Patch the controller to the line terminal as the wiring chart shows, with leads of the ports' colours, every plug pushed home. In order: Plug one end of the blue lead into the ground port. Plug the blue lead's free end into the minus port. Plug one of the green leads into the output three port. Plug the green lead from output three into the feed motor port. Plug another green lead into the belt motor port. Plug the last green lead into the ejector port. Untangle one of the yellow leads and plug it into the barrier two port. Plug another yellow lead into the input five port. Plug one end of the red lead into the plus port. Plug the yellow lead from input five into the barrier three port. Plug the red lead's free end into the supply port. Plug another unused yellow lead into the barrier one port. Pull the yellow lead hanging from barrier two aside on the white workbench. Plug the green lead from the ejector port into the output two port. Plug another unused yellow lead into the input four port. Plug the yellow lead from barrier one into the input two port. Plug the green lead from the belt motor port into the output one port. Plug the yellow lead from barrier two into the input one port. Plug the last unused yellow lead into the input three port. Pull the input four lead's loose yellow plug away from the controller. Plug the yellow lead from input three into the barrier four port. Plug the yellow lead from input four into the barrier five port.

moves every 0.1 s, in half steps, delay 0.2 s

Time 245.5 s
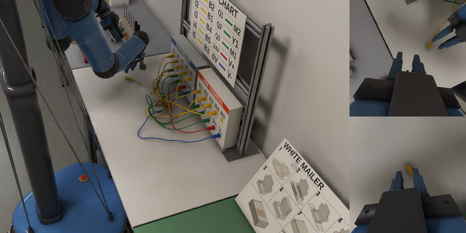C540 R460780666473591531576500565026e449714573 L449756696549587490480500402026e391723630

R500500500500498500494
R502500501500488500500
R504500502500478500500
R504500500500472500500
R504498500500472500500
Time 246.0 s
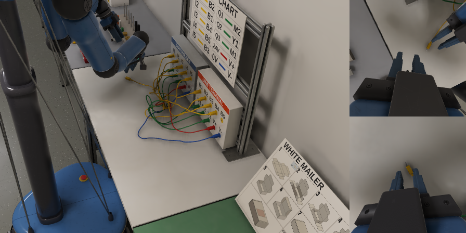C540 R461780666472591531573500568026e449713574 L449756696549587490480500402026e391723630

R506498501500472500500
R504504502500474500500
R490526507500484500500
R480548510
R478554514
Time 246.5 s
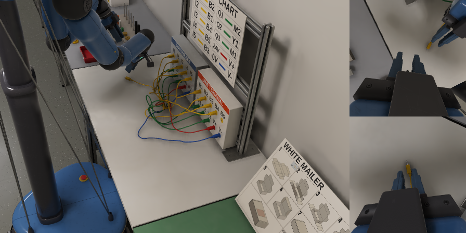C540 R462780666464591522553500585020e453709581 L449756696549587490480500402026e391723630

R483548512
R496532503
R511516492
R516506490
R513502491
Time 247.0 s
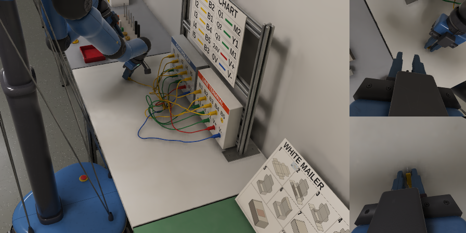C540 R458793669464591521551500586020e454702590 L449756696549587490480500402026e391723630

hold
hold
hold
hold
R501500498500500500480
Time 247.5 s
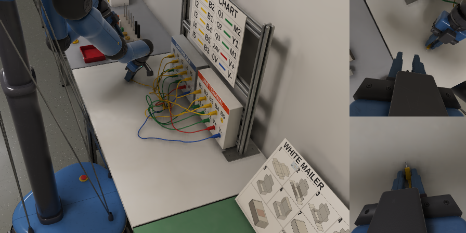C540 R460794667464591522551500586020e456703589 L449756696549587490480500402026e391723630

hold
hold
hold
hold
R499498502
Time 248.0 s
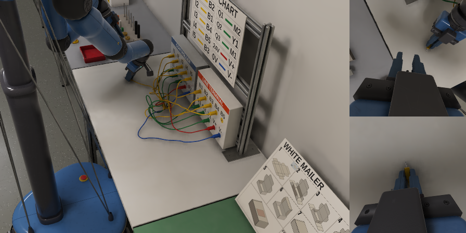C540 R460794667464591522551500586012e456703589 L449756696549587490480500402026e391723630

hold
hold
hold
R503474495500504500500
R505446489500510500500
R509434476500516500500
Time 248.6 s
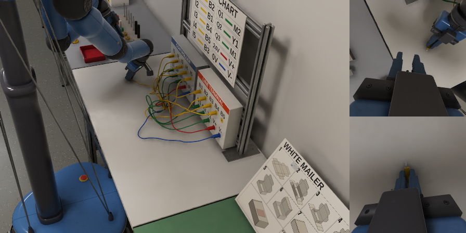C540 R460794667464591522551500586011e456703589 L449756696549587490480500402026e391723630

R513432467500522500500
R517434455500528500500
R524436434499538502500
R531442415499548502500
R537452407499554502500
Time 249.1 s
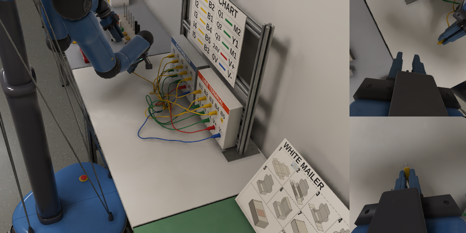C540 R464776660469591528566499575011e450715571 L449756696549587490479500402026e391723630

R541462402499558502500
R546468402500562500500
R549474404498562499500
R549480404497562501500
R552484403498564499500
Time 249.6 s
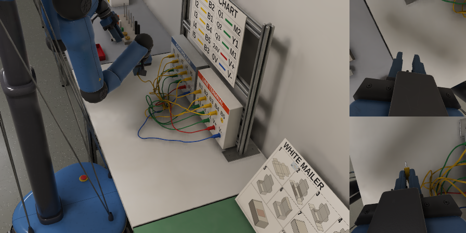C540 R474763635487590541595500532011e440723544 L449756696549587490479500402026e391723630

R556486400498564499500
R559488397500560500500
R564490397500558500500
R567492399498556499500
R574494404498554499500
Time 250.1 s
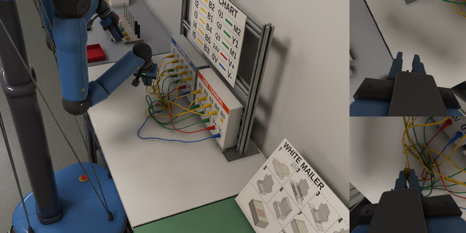C540 R489759607510590541597500474011e428723528 L449756696549587490479500402026e391723630

R579496407498552499500
R583496408498548499500
R579496416498542499500
R564498435497532501500
R545500455497522501500
